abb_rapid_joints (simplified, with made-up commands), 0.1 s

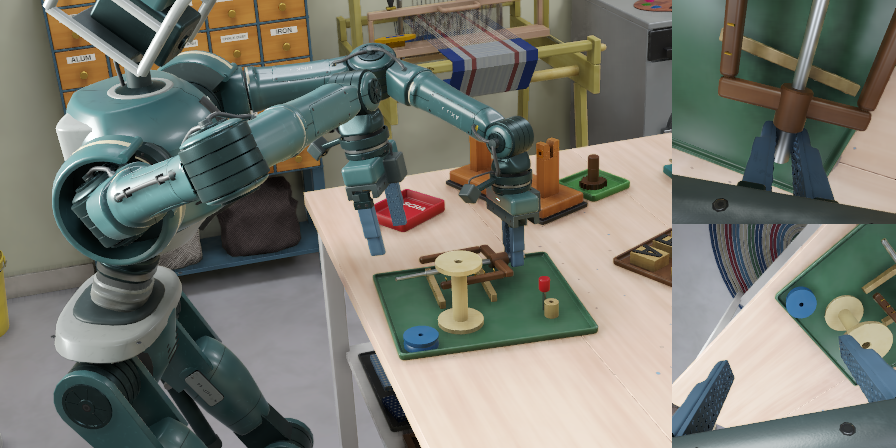R joints 122 38 -105 114 -75 86 -96, 416 -139 209, 17 -6 -98, 20 98 -2, 94. L joints 95 16 -110 58 -72 72 -117, 595 104 41, 2 -9 -100, -40 91 -9, 15. Torso joints 381. Base. Camera 592 -1475 854, -17 89 -42, 99 14 -8
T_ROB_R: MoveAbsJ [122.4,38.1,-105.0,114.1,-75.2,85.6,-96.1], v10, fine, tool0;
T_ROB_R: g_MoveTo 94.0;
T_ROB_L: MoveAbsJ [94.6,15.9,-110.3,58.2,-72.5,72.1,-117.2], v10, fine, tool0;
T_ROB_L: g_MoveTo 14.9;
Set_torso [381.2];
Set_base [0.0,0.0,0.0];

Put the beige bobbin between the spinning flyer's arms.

T_ROB_R: MoveAbsJ [121.9,35.7,-105.4,112.7,-76.7,85.1,-93.2], v100, fine, tool0;
T_ROB_L: MoveAbsJ [95.6,18.6,-108.6,62.3,-69.5,73.9,-113.4], v200, fine, tool0;
T_ROB_L: g_MoveTo 0.0;
Set_base [-0.2,0.0,0.0];
